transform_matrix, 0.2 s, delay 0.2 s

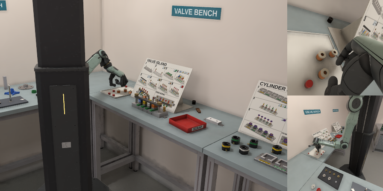R 404 -357 53, -1 -1 -100, -29 -96 1, 20, tips 23 29 129, 23 84 131, 8 52 89, -13 48 79. Base. Camera -1638 -74 666, 93 -21 -31, -22 -98 3
matrix: 0.957 -0.291 -0.007 0.404 -0.291 -0.957 -0.007 -0.357 -0.005 0.009 -1.000 0.053; gripper: 0.020; thumb: 0.023 0.029 0.129; index: 0.023 0.084 0.131; middle: 0.008 0.052 0.089; ring: -0.013 0.048 0.079
base: 0.000 0.000 0.000

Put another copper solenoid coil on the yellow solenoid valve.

matrix: 0.957 -0.291 0.003 0.415 -0.291 -0.957 0.004 -0.362 0.002 -0.005 -1.000 0.019; gripper: 0.019; thumb: 0.023 0.030 0.129; index: 0.023 0.083 0.131
